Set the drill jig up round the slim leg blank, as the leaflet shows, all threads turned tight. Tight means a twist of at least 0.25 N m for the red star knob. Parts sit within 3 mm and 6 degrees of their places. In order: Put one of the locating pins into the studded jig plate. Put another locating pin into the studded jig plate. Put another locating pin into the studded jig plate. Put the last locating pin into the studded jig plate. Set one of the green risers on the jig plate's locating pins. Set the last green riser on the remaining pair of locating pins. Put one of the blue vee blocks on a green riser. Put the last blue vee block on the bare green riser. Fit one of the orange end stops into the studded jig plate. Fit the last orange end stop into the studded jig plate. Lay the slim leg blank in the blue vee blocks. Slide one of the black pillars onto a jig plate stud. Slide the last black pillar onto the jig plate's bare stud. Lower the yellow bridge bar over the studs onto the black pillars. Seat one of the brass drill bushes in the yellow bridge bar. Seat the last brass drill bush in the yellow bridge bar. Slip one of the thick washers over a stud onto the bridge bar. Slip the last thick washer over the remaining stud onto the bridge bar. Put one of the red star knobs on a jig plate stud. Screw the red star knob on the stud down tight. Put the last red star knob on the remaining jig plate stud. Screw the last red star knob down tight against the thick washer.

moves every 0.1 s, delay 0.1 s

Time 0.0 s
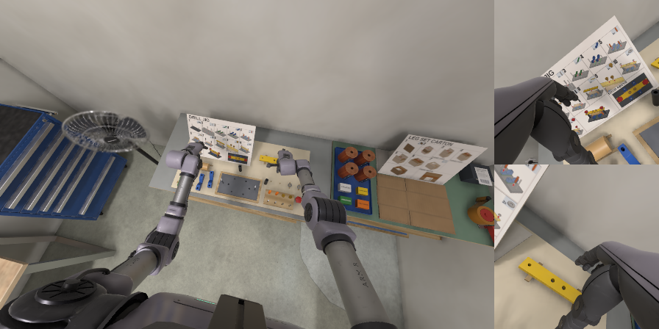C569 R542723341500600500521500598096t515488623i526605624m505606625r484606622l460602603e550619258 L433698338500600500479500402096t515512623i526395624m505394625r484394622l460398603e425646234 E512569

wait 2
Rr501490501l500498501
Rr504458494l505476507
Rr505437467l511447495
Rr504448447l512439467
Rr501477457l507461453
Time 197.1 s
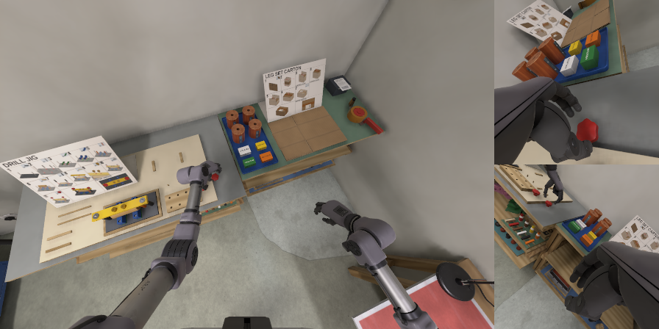C566 R578686272500600500443500582022t515529624i522566626m505565625r489540566l473538560e610627174 L453721330500600500440500420049t515485624i523421625m505421625r489460566l473463560e446648237 E500566

L499515500
L500508500t500496500i500505500m500505500
Lt499496500i500505500m500505500
L501505498t499496500i500505500m500505500
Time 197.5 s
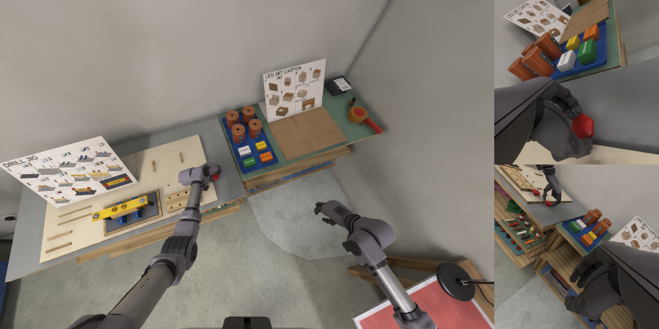C566 R578686272500600500443500582022t515529624i522566626m505565625r489540566l473538560e610627174 L452725331500600499440499420041t516483624i523427625m505427625r489460566l473463560e446647239 E500566

Li500505500m500505500
Lt499495500i500505500m500505500
Li500505500m500505500
Lt499494500i500499500m500499500
Li500499500m500499500
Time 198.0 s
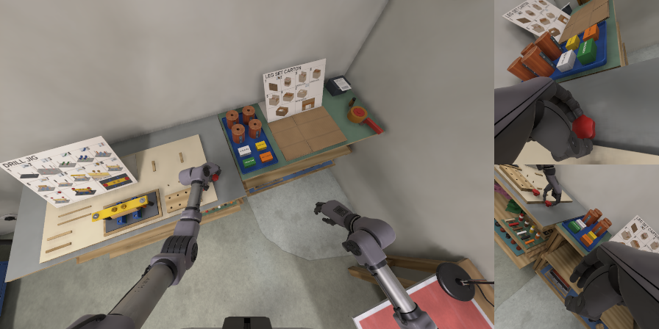C566 R578686272500600500443500582022t515529624i522566626m505565625r489540566l473538560e610627174 L452725331500600499440499420036t516483625i522432626m505433626r489460566l473463560e446647239 E500566

Lt499493500
Lt499493500
Lt499492500
L501501498
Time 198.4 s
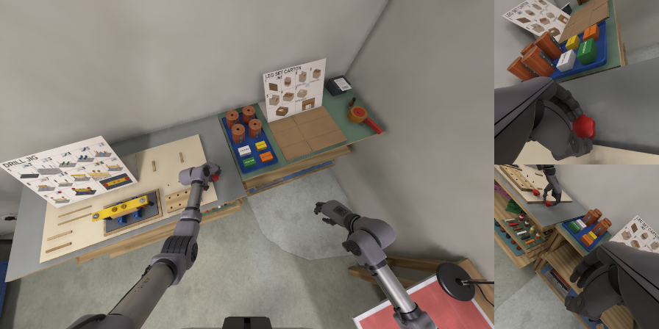C566 R578686272500600500443500582022t515529624i522566626m505565625r489540566l473538560e610627174 L452725331499600499440499420036t516482625i522431626m505431626r489460566l473463560e446647239 E500566

L501490498t499491499
L499479498501499499500t500495499i500503499m500502499
L493476497501495500500t501489497i499508498m500508497r500500498l500500499
L486481494501490500500t502481495i499512497m500512496r500500497l500500497
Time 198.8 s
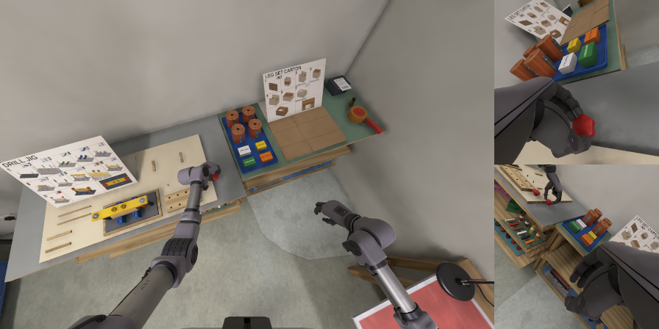C566 R579686272500600500443500582022t515529624i522566626m505565625r489540566l473538560e611627174 L452721330500600499440499420033t515478625i523430626m505430626r489460566l473463560e446648237 E500566

L480486490500484500500t502476494i499513497m500512496
L476489488500481500500r500500497
L475491488500480500500t503476494r500500497l500500498
L474491488500480500500i499511497l500500498
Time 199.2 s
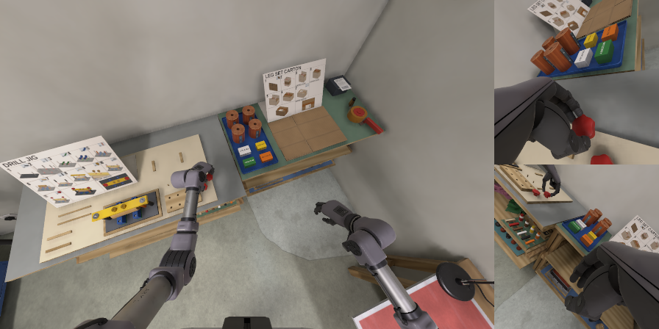C566 R579686272500600500443500582022t515529624i522566626m505565625r489540566l473538560e611627174 L445714327500600500458500409031t515478625i522432625m505433625r489460563l473463557e445651228 E500566

L474491488500480500500r500500497l500500498
L474491488500480500500l500500498
L475492488500480500500
L475491488500480500500r500499497l500499498
